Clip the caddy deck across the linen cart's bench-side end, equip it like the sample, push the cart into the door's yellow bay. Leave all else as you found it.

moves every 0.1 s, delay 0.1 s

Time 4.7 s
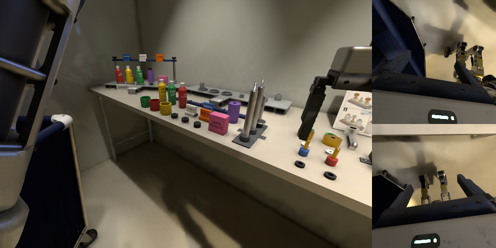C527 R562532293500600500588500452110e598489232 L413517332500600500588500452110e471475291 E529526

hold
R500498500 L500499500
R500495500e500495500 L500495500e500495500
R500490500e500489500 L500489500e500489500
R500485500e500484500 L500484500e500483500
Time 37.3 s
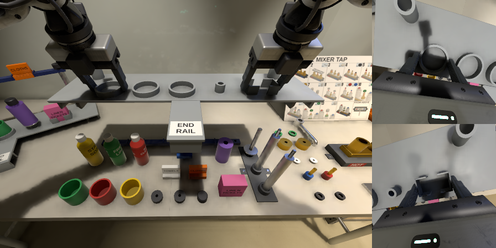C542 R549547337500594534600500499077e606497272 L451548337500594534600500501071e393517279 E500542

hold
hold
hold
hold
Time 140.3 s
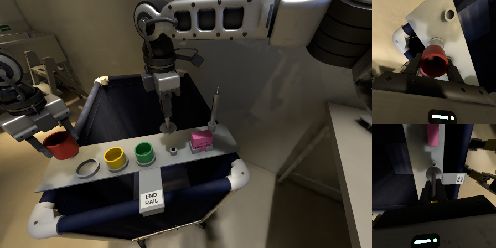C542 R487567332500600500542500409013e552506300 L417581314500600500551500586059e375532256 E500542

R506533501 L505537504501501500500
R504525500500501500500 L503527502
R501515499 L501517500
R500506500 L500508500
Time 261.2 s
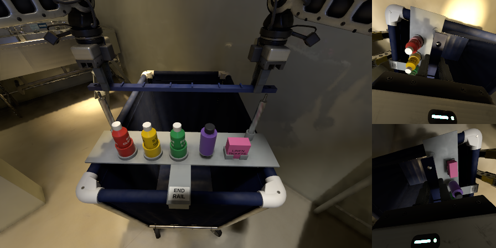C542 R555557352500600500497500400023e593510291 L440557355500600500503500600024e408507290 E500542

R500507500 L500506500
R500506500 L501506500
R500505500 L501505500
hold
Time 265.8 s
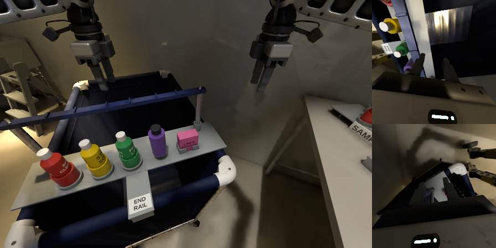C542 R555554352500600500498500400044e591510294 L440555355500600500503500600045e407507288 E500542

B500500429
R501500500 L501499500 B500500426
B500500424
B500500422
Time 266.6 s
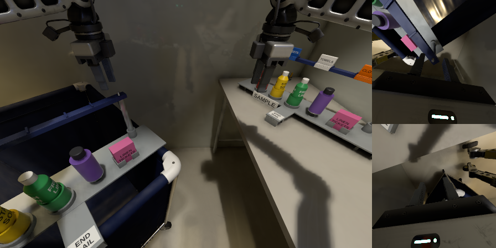C543 R555554352500600500498500400044e591510294 L440554355500600500503500600045e406507287 E500542

B500500416
B500500415
B500500415
B500500415
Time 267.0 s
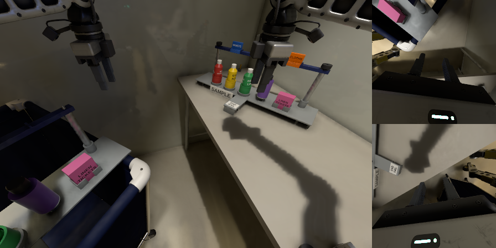C543 R555554352500600500498500400044e591510294 L440554355500600500503500600045e406507287 E500542

B500500416
B500500417
B500500418
B500500420
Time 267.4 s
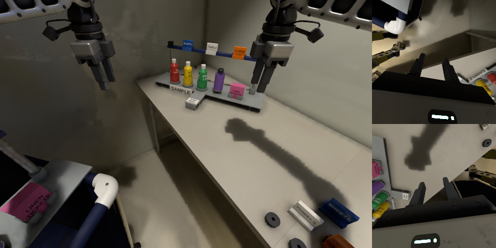C543 R555554352500600500498500400044e591510294 L440554355500600500503500600045e406507288 E500542

B500500422
B500500424
B500500426
B500500429
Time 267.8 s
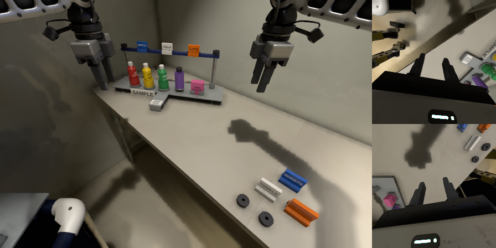C542 R555554352500600500498500400044e591510294 L440554355500600500503500600045e407507288 E500542

B500500432
B500500436
B500500439
R499500500 B500500443
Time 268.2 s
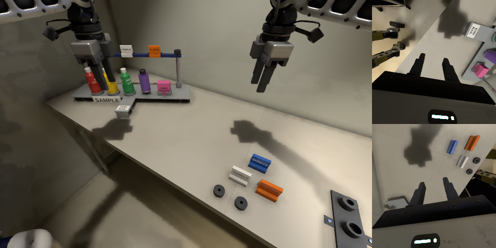C542 R555554352500600500498500400044e593510291 L440554355500600500503500600045e409507290 E500542

L499500499 B500500447
B500500451
B500500455
B500500460
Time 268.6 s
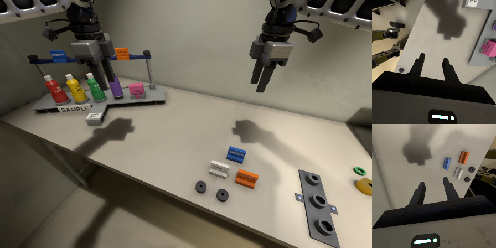C542 R555554352500600500498500400044e593510291 L440554355500600500503500600045e408507290 E500542

B500500464
R499500500 B500500469
B500500474
L499500500 B500500480
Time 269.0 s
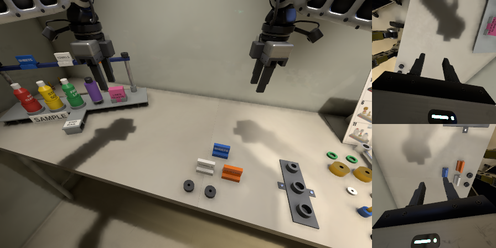C542 R555554352500600500498500400044e592510292 L440554355500600500503500600045e408507289 E500542

B500500485
R499500500 B500500490
L499500500 B500500495
hold
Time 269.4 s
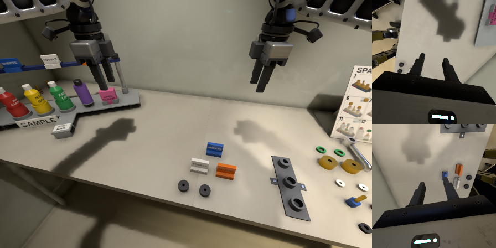C542 R555554352500600500498500400044e593510292 L440554355500600500503500600045e408507290 E500542

hold
hold
hold
R497504496500500500512
R493510490500499500500
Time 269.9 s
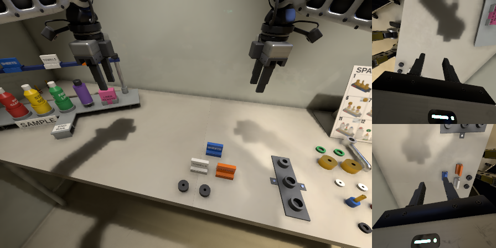C542 R555554352500600500498500400044e593510291 L440554355500600500503500600045e408507290 E500542

R487518482500498500500
R480525475500497500500
R477530469500497500500
R475533466500496500500
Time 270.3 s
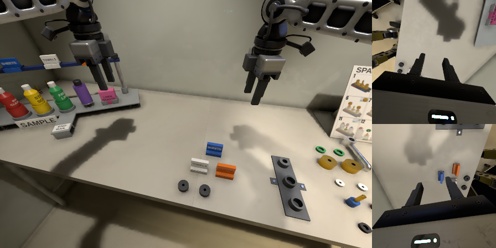C542 R550560346500600500500500400056e596512290 L440554355500600500503500600045e408507290 E500542

R474534466500496500500
R474534466499496500500
R474534466499496501500
R474534466500497501500
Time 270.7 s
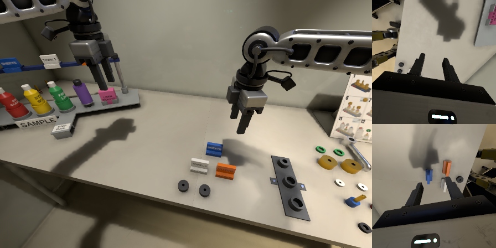C542 R539575331500600500505500400056e598517290 L440554355500600500502500600045e408507290 E500542

R474534466500497500500e491510508
R474534466500496500500e486509510
R474534466500496500500
R475533467500496500500
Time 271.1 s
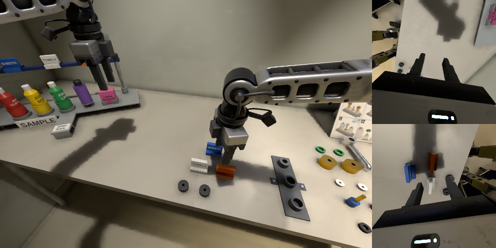C542 R528590316500600500511500401056e594522294 L440554355500600500503500600045e408507290 E500542

R478532471500497500500
R483531477499498500500
R490525487
R497517496500499501500
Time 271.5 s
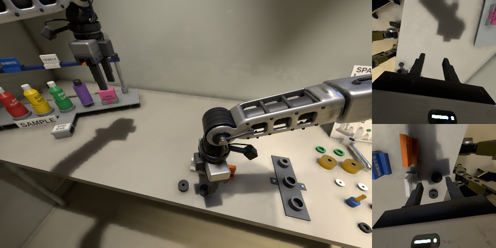C542 R517605303500600500516500401056e585530299 L440554355500600500503500600045e408507290 E500542

R500509499
R500502500500500500500
hold
hold
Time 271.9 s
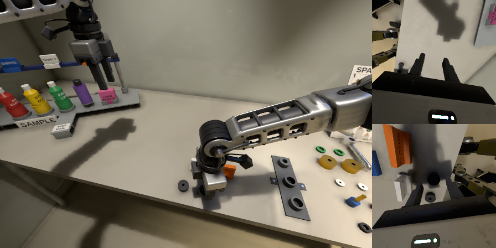C542 R516611300500600500517500401056e584533299 L440554355500600500503500600045e408507290 E500542

hold
R501504500
R501509500
R500514500
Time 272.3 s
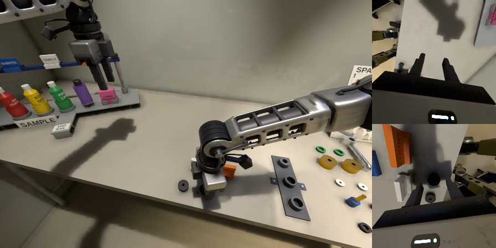C542 R516612300500600500517500401056e584533299 L440554355500600500503500600045e408507290 E500542

R500516500
R500514500
R500510500
R500505500
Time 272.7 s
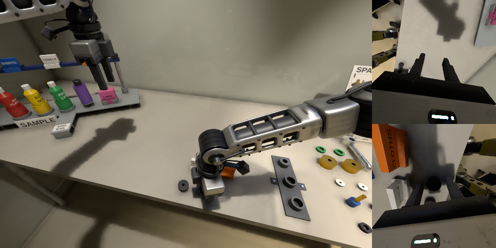C542 R516618300500600500517500401056e583537299 L440554355500600500503500600045e408507290 E500542

hold
hold
R500500500500500500460
R500500500500500500460
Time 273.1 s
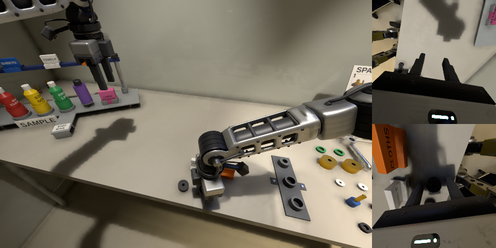C542 R516619300500600500517500401053e583537299 L440554355500600500503500600045e408507290 E500542

R500500500500500500462
hold
R500499500 L501501499500500500512
R500494500 L504504497500498500500
R500488501 L508508493500496500500
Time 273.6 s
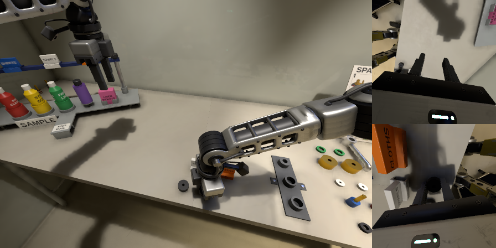C542 R516619300500600500517500401032e583537299 L440554355500600500503500600054e408507290 E500542

R500478501 L516515486500492500500
R501470500e505480499 L523523480500489500500
R508467500e510476496 L529528475500486500500
R516469501e520480491 L532530473500485500500
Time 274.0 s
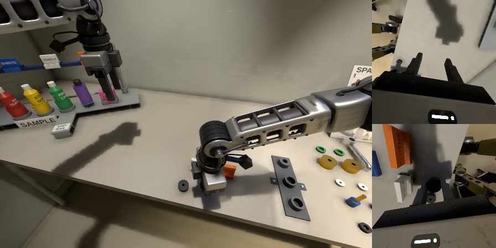C542 R516610301500600500517500401032e584532299 L447561349500600500491500600057e406508289 E500542

R527478502e529488485 L533531472500484500500
R536487503e534492480 L533532472499484499500
R541494505 L533530472500484499500
R545499504 L532531472500484500500
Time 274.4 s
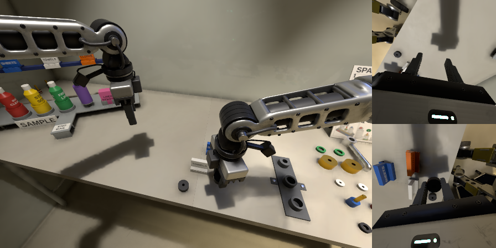C543 R527600301500600500517500401032e596525293 L461575337500600500468500595057e406510290 E500542

R546501504 L532531472500484500500
R546501504 L533531472500484500500
R545503504 L533531472499484499500
R543506504 L532531473499484499500
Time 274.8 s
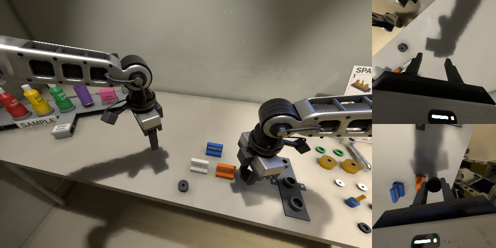C542 R547600303500600500517500401032e612526279 L475589324499600501446499584057e413513295 E500542

R537512504 L532531473500484500500e529509513
R529518503e511505482 L532531473500485500500e531508512
R517525502e504506493 L530528474500486500500e531513511
R506529501e499508502 L526525477500487500500e528515509
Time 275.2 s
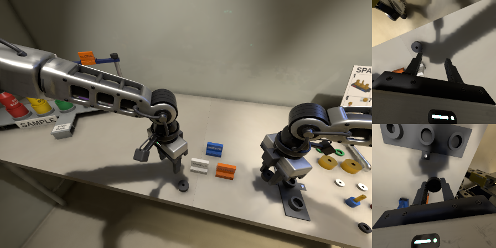C542 R563605305500600500517500401032e621528267 L490602312500600500428500570057e425517301 E500542

R501524500 L519518484500490499500e519509505
R500515500 L512511491500494499500e513507503
R499507500 L505504496
L501501499
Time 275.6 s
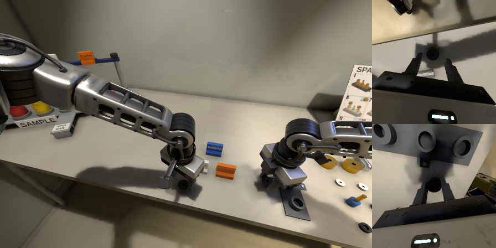C543 R565615305500600500517500401032e620531268 L498611304500600500419500558057e434522303 E500542

hold
hold
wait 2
L500504500
L500508501
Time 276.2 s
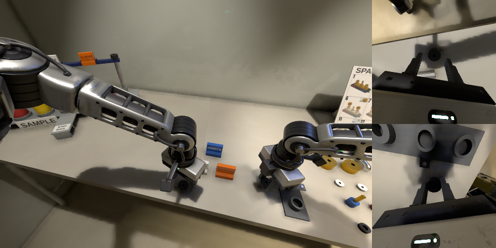C542 R565616305500600500517500401032e620532269 L499612304500600500419500558057e435523303 E500542

L500513500500499500500
L500516500
L499514500
L500510500
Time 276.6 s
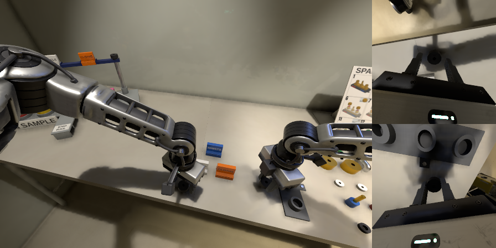C542 R565616305500600500517500401032e620532269 L499617304500600500418500557057e436526304 E500542

L500505500
L500502500
hold
hold
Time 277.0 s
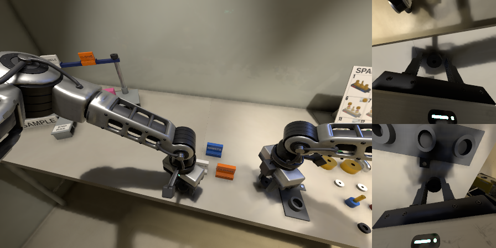C542 R565616305500600500517500401032e620532269 L499620304500600500418500557057e436528304 E500542

L500500500500500500460
L500500500500500500460
L500500500500500500460
L500500500500500500490
L500499500500500500490
R500497502 L499493500500500500490
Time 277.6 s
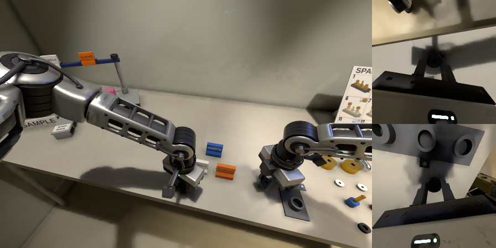C542 R565616305500600500517500401032e620532269 L499620304500600500418500557033e436528304 E500542

R500493505500499500500 L497486502500499500500
R500488508500498500500 L491478506500494500500
R499485510500498500500 L484473511500488500500
R499482513500497500500 L478472515500484500500
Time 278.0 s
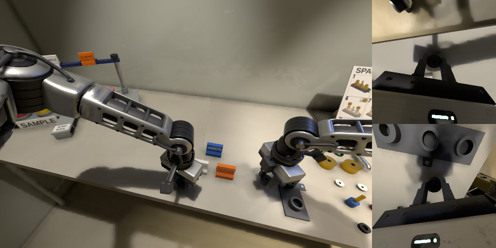C542 R565613307500600500518500402032e620531269 L497614306500600500416500554033e433525303 E500542

R499478515500496500500 L474473518500482500500
R499474517500496500500 L473474518500481501500e475482489
R498472519500496500500 L473475518500481501500e476483488
R498472519500496500500 L473475518500481500500e476485487
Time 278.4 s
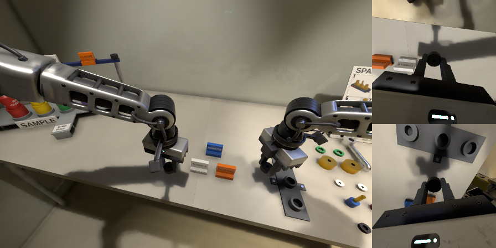C542 R565605312500600500523500403032e619528270 L488603312501600500406500534033e422517299 E500542

R498472519500495500500 L472474519500481500500
R498472519501495500500 L472474518500481501500
R499472519501496500500 L473474519500481500500
R499471520500496500500e491486509 L473475519500482500500
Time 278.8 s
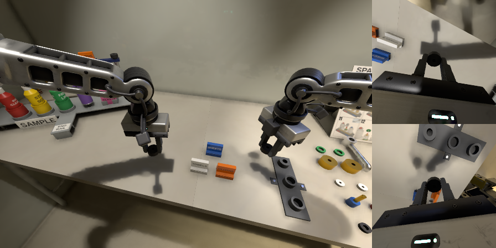C542 R564590322500600500530500405032e616523274 L474590321500600500400500501033e412511293 E500542

R499471520500495499500 L473475518500482500500
R498472519500495499500 L473474518500481500500
R498472519500496500500 L473474518500481501500
R499471520500496500500 L473475518500481501500
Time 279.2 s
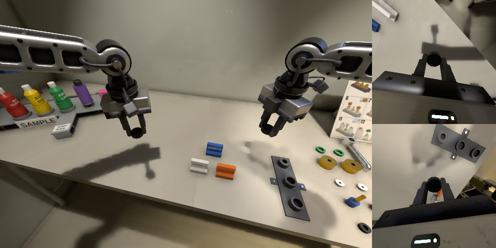C542 R563578330500600500537500407032e612518278 L462579329501600500404501473033e405507288 E500542

R499471520500495500500 L473475518500481500500
R498472519500495500500 L473474519500481500500
R498472519500496500500 L473474519500481500500
R499472519501496500500 L473475518500481500500
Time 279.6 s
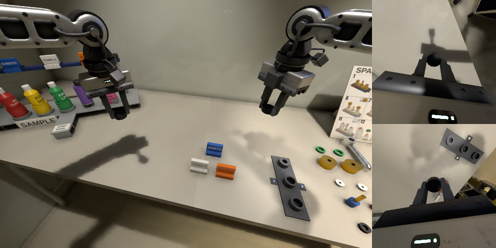C542 R562565339500600500543500410032e607513282 L450567337500600500416500446033e401504284 E500542

R499472519501496500500 L473475518500481500500
R499474518500496500500 L473474518500482501500
R499477516500496500500 L474474518500482501500
R499481513500497500500 L474475518500481500500
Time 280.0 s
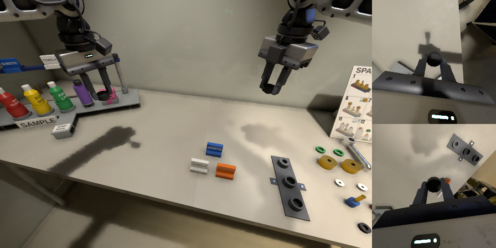C542 R562553347500600500549500413032e600509287 L438556345500600500435500424033e401502283 E500542

R499484511500498499500 L475477517500482500500
R499488509501498499500 L481482513500487501500
R500491506 L488489509501492501500
R500495503500499500500 L494494504501496500500
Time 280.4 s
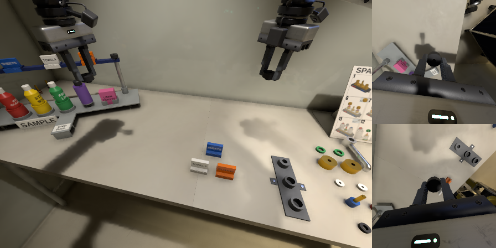C542 R561546352500600500552500415032e594506290 L428546352500600499456500410033e405500285 E500542

hold
hold
hold
hold
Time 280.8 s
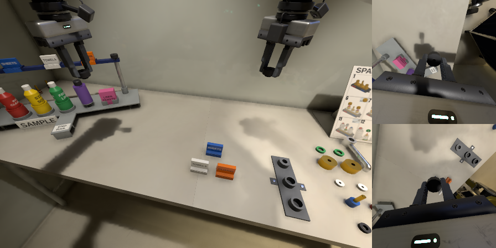C542 R561544353500600500553500415032e593506290 L426544353500600500460500409033e405500285 E500542

B500500503
B500500507
B500500513
B500500518
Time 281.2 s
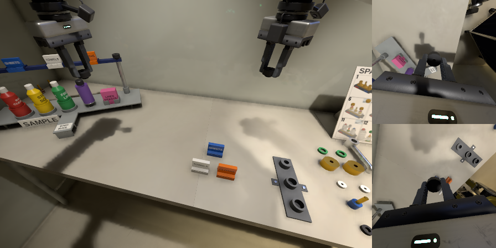C542 R561544353500600500553500415032e593506290 L426544353500600500459500409033e405500285 E500542

B500500523
B500500528
L499500500 B500500533
R499500500 B500500538
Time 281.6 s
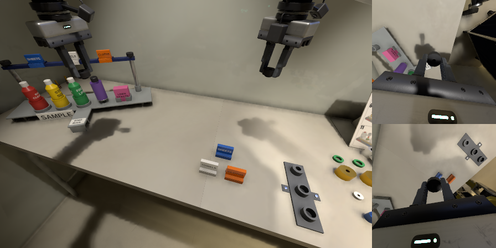C542 R561544353500600500553500415032e593506289 L426544353500600500459500409033e406500286 E500542

B500500542
B500500547
B500500551
B500500555
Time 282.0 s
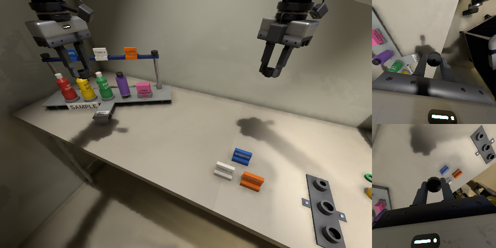C542 R561544353500600500553500415032e592506290 L426544353500600500459500409033e405500285 E500542

L499500499 B500500559
R499500500 B500500563
L500500500500499500500 B500500566
L500500500 B500500569
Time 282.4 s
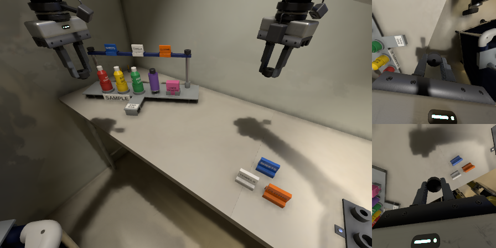C542 R561545353500600500553500415032e594506288 L425544353500600500460500409033e406500287 E500542

B500500573
B500500575
B500500577
B500500579
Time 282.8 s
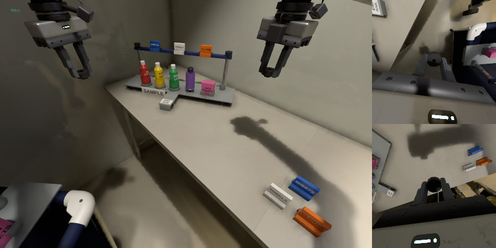C543 R561545353500600500553500415032e594506287 L425545353500600500460500408033e407500287 E500542

B500500581
B500500583
B500500584
B500500584
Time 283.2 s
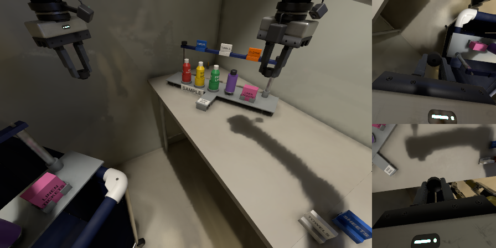C543 R561545353500600500553500415032e595506287 L425545353500600500460500408033e407500287 E500542

R500499500 B500500585
B500500585
B500500585
R500500500 B500500584
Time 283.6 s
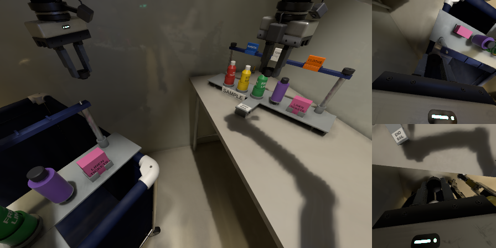C543 R561544353500600500553500415032e595506287 L425545353500600500460500408033e407500287 E500542

B500500583
B500500582
B500500581
B500500579
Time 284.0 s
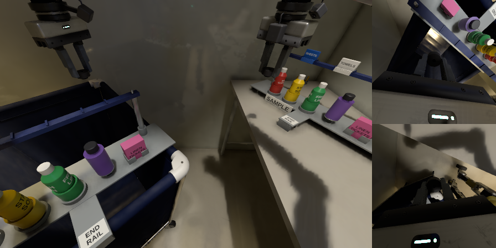C543 R561544353500600500553500415032e594506287 L425545353500600500460500408033e407500287 E500542

B500500577
B500500575
B500500572
B500500569
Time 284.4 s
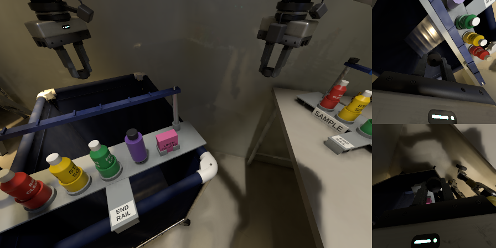C543 R561544353500600500553500415032e594506288 L425545353500600500460500408033e407500287 E500542

B500500565
B500500562
B500500559
B500500555
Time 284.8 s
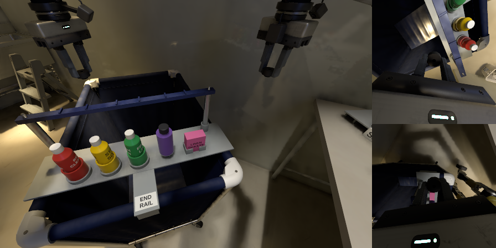C542 R561544353500600500553500415032e594506288 L425545353500600500460500408033e406500287 E500542

B500500550
R501500500 L501500500 B500500546
B500500542
B500500537
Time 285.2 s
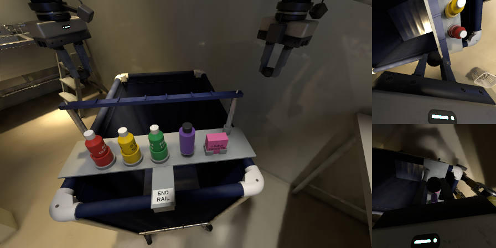C542 R561544353500600500553500415032e593506289 L426545353500600500460500408033e406500286 E500542

B500500532
R501500499 B500500527
B500500522
L501500500 B500500517
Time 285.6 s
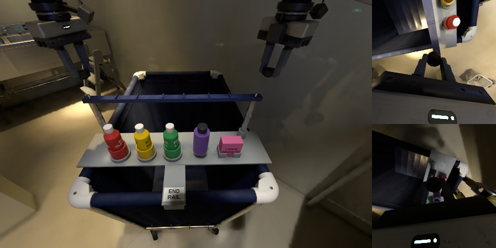C542 R561544353500600500553500415032e593506289 L426545353500600500460500408033e405500285 E500542

R501500500 L501500501 B500500512
B500500507
hold
hold
